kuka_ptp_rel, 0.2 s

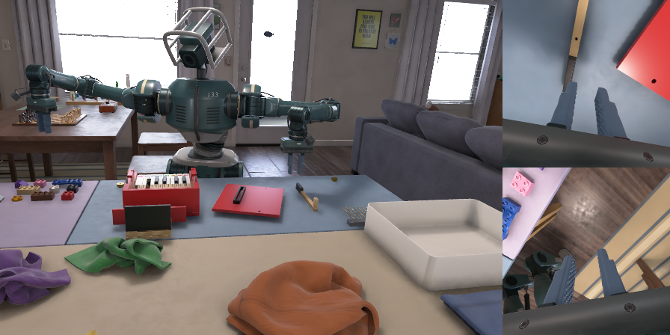R joints 80 116 -65 107 -81 105 19, 217 -569 176, -1 0 -100, -43 -90 0, 28. L joints 98 100 -94 133 -89 93 46, 280 388 83, 1 0 -100, 21 -98 0, 24. Torso joints 263. Base. Camera 1622 259 507, -95 -2 -30, -4 100 4

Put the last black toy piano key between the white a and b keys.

R: PTP_REL {A1 -0.01, A2 0.22, A3 -0.76, A4 0.25, A5 -0.14, A6 -0.77, A7 -0.07}
L: PTP_REL {A1 0.95, A2 2.47, A3 -5.51, A4 -1.66, A5 -3.58, A6 -3.13, A7 -4.04}
SET_torso({t1 3.9})
